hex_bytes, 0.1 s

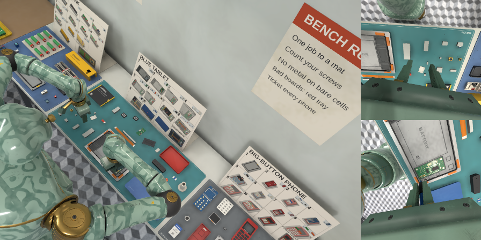R -95 1207 496, 0 100 0, 81 0 59, 11. L -278 1197 740, 0 100 0, -59 0 81, 43. Base. Camera 1282, 13 84 53, 99 -15 0

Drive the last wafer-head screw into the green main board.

7FF8078037FF8005FEFFF8008008008008008009B9800800800
